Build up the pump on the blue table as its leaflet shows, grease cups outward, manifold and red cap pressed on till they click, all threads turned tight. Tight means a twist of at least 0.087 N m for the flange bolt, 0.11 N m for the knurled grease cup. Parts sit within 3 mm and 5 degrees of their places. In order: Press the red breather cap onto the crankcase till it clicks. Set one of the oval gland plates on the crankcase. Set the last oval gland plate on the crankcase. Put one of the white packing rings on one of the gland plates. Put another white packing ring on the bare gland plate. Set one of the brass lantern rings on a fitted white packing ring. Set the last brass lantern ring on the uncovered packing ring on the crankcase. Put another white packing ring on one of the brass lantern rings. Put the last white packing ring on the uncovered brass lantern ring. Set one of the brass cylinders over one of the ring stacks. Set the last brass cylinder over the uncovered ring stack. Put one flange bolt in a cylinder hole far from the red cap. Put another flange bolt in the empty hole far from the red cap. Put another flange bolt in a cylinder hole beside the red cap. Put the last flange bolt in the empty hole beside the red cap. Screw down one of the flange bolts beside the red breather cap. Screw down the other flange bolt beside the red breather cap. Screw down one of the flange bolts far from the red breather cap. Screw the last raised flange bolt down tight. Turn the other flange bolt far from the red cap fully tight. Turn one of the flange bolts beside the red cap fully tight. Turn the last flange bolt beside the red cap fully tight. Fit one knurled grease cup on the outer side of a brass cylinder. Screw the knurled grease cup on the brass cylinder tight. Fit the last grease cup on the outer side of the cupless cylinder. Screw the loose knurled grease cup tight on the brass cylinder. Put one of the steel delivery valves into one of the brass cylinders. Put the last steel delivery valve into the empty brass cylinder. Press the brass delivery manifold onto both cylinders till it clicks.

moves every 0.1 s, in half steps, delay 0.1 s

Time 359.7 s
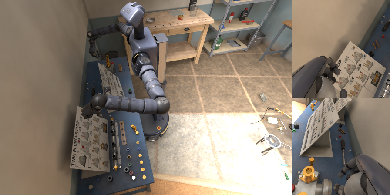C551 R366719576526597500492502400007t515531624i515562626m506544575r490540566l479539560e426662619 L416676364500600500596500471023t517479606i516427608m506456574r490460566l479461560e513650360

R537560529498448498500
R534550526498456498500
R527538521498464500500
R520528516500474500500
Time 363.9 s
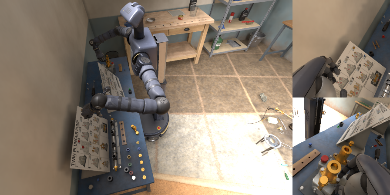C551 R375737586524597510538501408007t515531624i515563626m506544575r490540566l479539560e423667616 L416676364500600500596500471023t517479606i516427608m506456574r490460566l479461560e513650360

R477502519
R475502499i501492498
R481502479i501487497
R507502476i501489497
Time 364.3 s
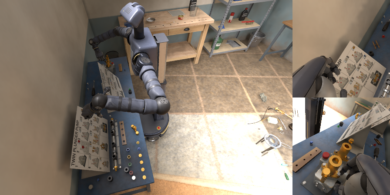C551 R371737588524597510538500407008t515531624i515565626m506544575r490540566l479539560e420669614 L415676364500600500596500471023t517479606i516427608m506456574r490460566l479461560e513650360

R529500484i500497500
R526498507i500502501
R507498525
R488500529
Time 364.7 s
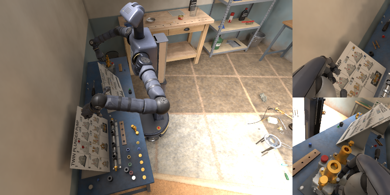C551 R375737586524597510538501408007t515531624i515563626m506544575r490540566l479539560e423668616 L416676364500600500596500471023t517479606i516427608m506456574r490460566l479461560e513650360

R477502519
R475502499
R481502479i500487498
R507502476i501489498
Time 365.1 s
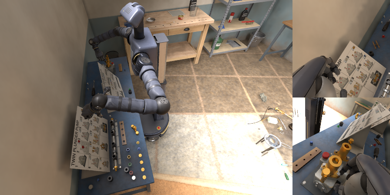C551 R371737588524597510538500407008t515531624i515566626m506544575r490540566l479539560e420669614 L415676364500600500596500471023t517479606i516427608m506456574r490460566l479461560e513650360

R531500483i500497499
R526498507i500502500
R505498525
R487500527
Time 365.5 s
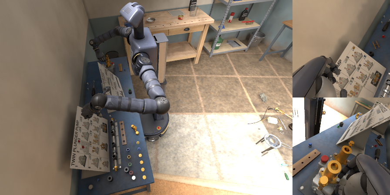C551 R375737586524597510538501408007t515531624i515563625m506544575r490540566l479539560e423668616 L416676364500600500596500471023t517479606i516427608m506456574r490460566l479461560e513650360

R477502519
R475502499i500492499e481502486
R482502481i501488498e481500488
R507502476i501490498
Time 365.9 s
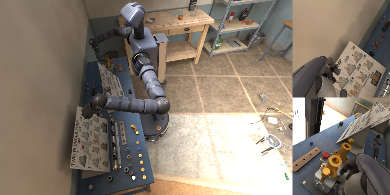C551 R371737588524597510538500407008t515531624i515565626m506543575r490540566l479539560e420669614 L415676364500600500596500471023t517479606i516427608m506456574r490460566l479461560e513650360

R531500481i500498499
R526498507i500501500
R505498525i500503501
R488500529
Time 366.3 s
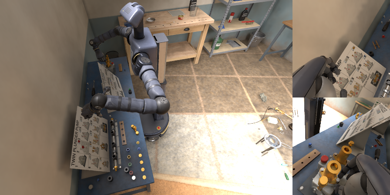C551 R375737586524597510538501407007t515531624i515563625m506544575r490540566l479539560e423667616 L416676364500600500596500471023t517479606i516427608m506456574r490460566l479461560e513650360

R477502519
R477504499i500492499
R481504479i501487498
R507502476i501489498
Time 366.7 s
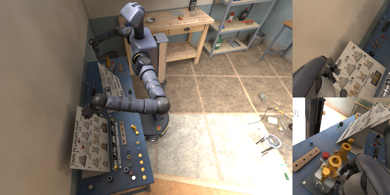C551 R371737588524597510538500407008t515531624i515566626m506544575r490540566l479539560e420669614 L415676364500600500596500471023t517479606i516427608m506456574r490460566l479461560e513650360

R531498481i500497499
R529498492i500502500
hold
hold
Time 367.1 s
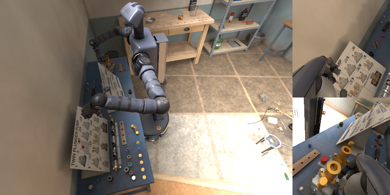C551 R376737585524597511538501407006t515531624i516561625m506544575r490540566l479539560e423668616 L416676364500600500596500471023t517479606i516427608m506456574r490460566l479461560e513650360

R498500500
R498500502
R499500515
R495500527
